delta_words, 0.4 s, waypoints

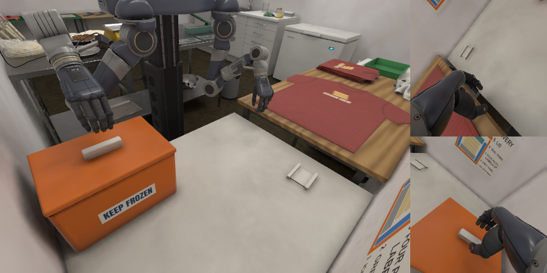R -251 308 437, 6 100 -6, 69 -9 -72, 46, tips 15 16 124, 21 77 125, 4 77 125, -13 77 121, -27 79 110. L 269 485 854, -3 100 9, -31 -10 95, 35, tips 15 -21 125, 24 -72 125, 6 -72 125, -10 -41 66, -21 -39 59. Base. Camera 597, 3 62 78, 100 -5 0

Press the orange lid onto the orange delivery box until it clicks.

R right 7 up 37 away 36 tipnear 3 tipright 2 open 1t500500500i500500500m499500500r500500500l500500500 L right 0 cw 1 open 1t500500500i500500500m500500501r500501499l500500500 B500500501
